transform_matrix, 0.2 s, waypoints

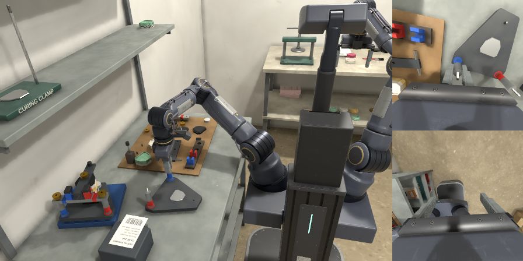R 418 -153 311, 0 0 -100, 0 -100 0, 110. L -122 519 75, 0 0 -100, -99 -12 0, 19. Base. Camera -953 124 799, 81 26 -53, 27 -96 -7
right matrix: 1.000 0.000 -0.002 0.418 0.000 -1.000 -0.001 -0.153 -0.002 0.001 -1.000 0.311; gripper: 0.110
left matrix: 0.120 -0.993 -0.001 -0.122 -0.993 -0.120 -0.004 0.519 0.004 0.002 -1.000 0.075; gripper: 0.019
base: 0.000 0.000 0.000

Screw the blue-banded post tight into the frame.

right matrix: 1.000 0.000 -0.001 0.418 0.000 -1.000 0.000 -0.152 -0.001 0.000 -1.000 0.311
left matrix: -0.243 -0.970 0.005 -0.122 -0.970 0.243 -0.003 0.520 0.002 -0.006 -1.000 0.076; gripper: 0.011
base: 0.000 0.000 -0.001
